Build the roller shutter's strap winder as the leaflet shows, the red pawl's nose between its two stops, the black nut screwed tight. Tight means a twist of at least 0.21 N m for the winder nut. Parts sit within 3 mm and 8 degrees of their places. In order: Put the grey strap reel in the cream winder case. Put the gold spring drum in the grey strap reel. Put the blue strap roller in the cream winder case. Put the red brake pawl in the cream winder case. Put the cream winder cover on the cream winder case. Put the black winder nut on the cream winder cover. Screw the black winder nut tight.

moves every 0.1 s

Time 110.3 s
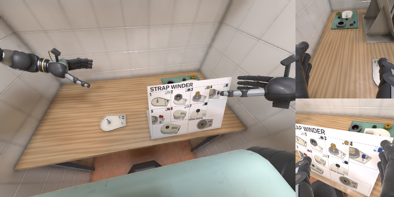C551 R583568316449556566584513553126t500425645i523574647m500574647r477574647e631571207 L420580354586545524518517403126t500576645i523426647m500426647r477426647e358556260

R500499499 L500499499
Ri500503499r500503499
Ri500511495r500511495
Ri500517491r500517491
Ri500521487r500521487
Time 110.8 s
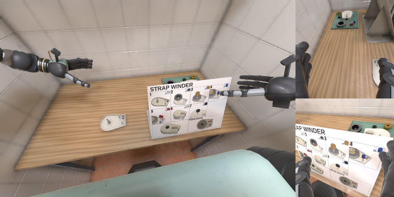C551 R583568316449556566584513553126t500425645i523586641m500574647r477586641e631571207 L420580354586545524518517403126t500576645i523426647m500426647r477426647e358556260

Ri500517489r500517489
Ri500511492r500511492
Ri500507494r500507494
hold
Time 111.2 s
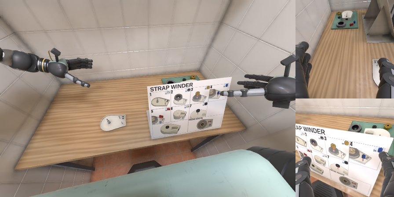C551 R583568316449556566584513553126t500424645i523600631m500574647r477600631e631571207 L420580354586545524518517403126t500576645i523426647m500426647r477426647e358556260

hold
R500498499 L500498499
R500494499e500494500 L500494499e500495501
R500488499e500488500 L500488499e500488500
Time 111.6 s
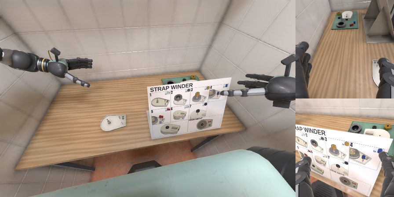C551 R583568316449556566584513553126t500424645i523602629m500574647r477602629e631572207 L420580354586545524518517403126t500576645i523426647m500426647r477426647e358557260

R500483498e500483501 L500482498e500483500
R500479498e500480501 L500479498e500481501
R500474499e501477503 L500474499e501478502
R500473499e502476503 L500473499e501476502
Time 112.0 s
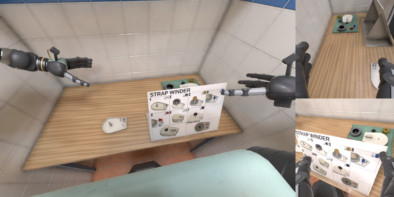C551 R583567316449556566584513553126t500424645i523602629m500574647r477602629e631572208 L420579354586545524518517403126t500576645i523426647m500426647r477426647e358557260

R500477499e501478501 L500477499e500478501
R500481499e500480500 L500481499e500481501
R500480499e500481501 L500481499e500481501
R500479499e500480501 L500479499e500480501
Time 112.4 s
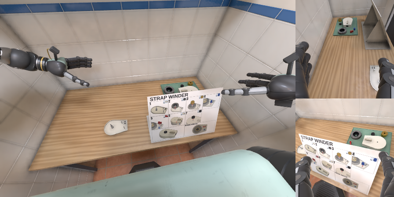C551 R583567316449556566584513553126t500424645i523602629m500574647r477602629e631572208 L420578354586545524518517403126t500576645i523426647m500426647r477426647e358556260

R500480499e500480500 L500479498e500480501
R500479498e500479500 L500479498e500480501
R500478498e500479500 L500479499e500479501
R500480499e500480500 L500480499e500480501
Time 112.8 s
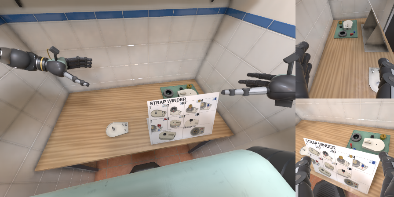C551 R583567316449556566584513553126t500424645i523602629m500574647r477602629e631572208 L420578354586545524518517403126t500576645i523426647m500426647r477426647e358556260

R500480499e500480501 L500479499e500480501
R500481499e500480501 L500480499e500481501
R500480499e500481501 L501480499e500481501
R500479499e500480501 L501480498e500480501
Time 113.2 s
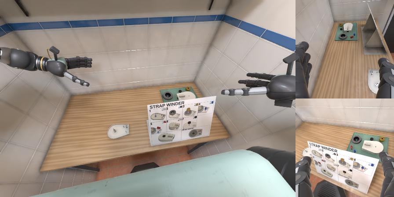C551 R583567316449556566584513553126t500424645i523602629m500574647r477602629e631572208 L420578354586545524518517403126t500576645i523426647m500426647r477426647e358556260

R500478498e500478501 L500478498e500479501
R500477498e500477500 L499477499e500478501
R500480498e500480500 L500480499e500480501
R500483499e500482500 L500483499e500482501
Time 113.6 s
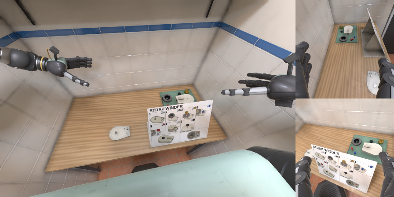C551 R583567316449556566584513553126t500424645i523602629m500574647r477602629e631571208 L420578354586545524518517403126t500576645i523426647m500426647r477426647e358556260

R500490499e499486498 L500489498e500486500
R500495499
hold
L500499499
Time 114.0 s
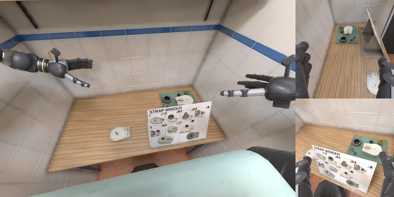C551 R583568316449556566584513553126t500424645i523602629m500574647r477602629e631571207 L420580354586545524518517403126t500576645i523426647m500426647r477426647e358556259

hold
hold
Rt500501500m500499500 L500502503501498499500
Rt500505500m500495500 L500506509502496498500
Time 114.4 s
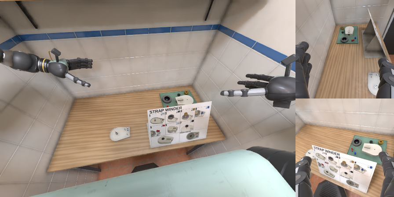C551 R583568316449556566584513553126t500425645i523602629m500573647r477602629e631571207 L419581356586544526520517404126t500576645i523426647m500426647r477426647e358556259

Rt500508500m500492500 L502514518502494497500
Rt500510500m500490500 L505522528502491495500
Rt500510500m500490500 L506527535503489494500
Rt500509500m500496500 L507530539503488494500
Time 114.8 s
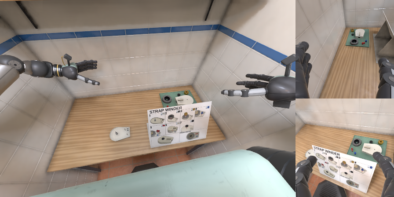C551 R583568316449556566584513553107t500437646i523602629m500561647r477602629e631571207 L422591370585536539534518408126t500576645i523426647m500426647r477426647e360564262

Rm500496499 L507532538504488493500
Rt500498500m500495500 L506531534504487493500
Rt500509502i500498502m500477501r500498502 L505533531504486493500
Rt500498499i500501500m500499500r500501500 L504533528504486492500
